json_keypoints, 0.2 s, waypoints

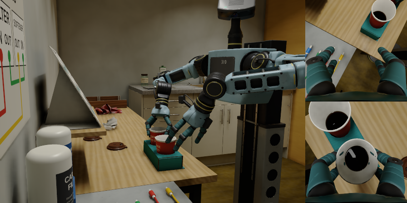R 387 -59 97, 24 39 -89, 86 -52 0, 60, tips 19 -37 131, 19 40 131, -19 40 131, -19 -36 131. L 402 248 161, 24 -44 -86, -88 -47 0, 99, tips 18 58 131, 19 -58 131, -19 -58 131, -19 58 131. Base. Camera 751 1012 415, -30 -94 -15, -95 30 1
{"right": {"points": [358.5, -106.0, 203.4, 352.5, -38.5, 96.5, 421.3, -80.1, 96.6], "thumb": [18.7, -36.6, 130.9], "index": [18.6, 39.9, 130.9], "middle": [-18.6, 39.7, 131.2], "ring": [-18.6, -36.1, 131.1]}, "left": {"points": [373.0, 300.9, 265.0, 348.9, 219.6, 161.2, 454.1, 275.7, 161.3], "thumb": [18.2, 57.7, 130.9], "index": [18.6, -57.8, 130.9], "middle": [-18.6, -57.9, 130.9], "ring": [-18.6, 57.5, 131.0]}, "base": [0.0, 0.0, 0.000]}

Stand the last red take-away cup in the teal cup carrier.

{"right": {"points": [357.8, -106.0, 197.2, 358.2, -42.2, 90.4, 414.4, -76.2, 90.5], "thumb": [18.7, -33.6, 130.2], "index": [18.6, 36.7, 130.9], "middle": [-18.6, 33.8, 131.1], "ring": [-18.6, -29.8, 130.4]}, "left": {"points": [373.0, 300.8, 265.0, 348.7, 219.5, 161.2, 454.2, 275.7, 161.3], "thumb": [18.2, 58.2, 130.4], "index": [18.6, -58.4, 130.6], "middle": [-18.6, -57.6, 130.6], "ring": [-18.6, 57.6, 130.8]}}
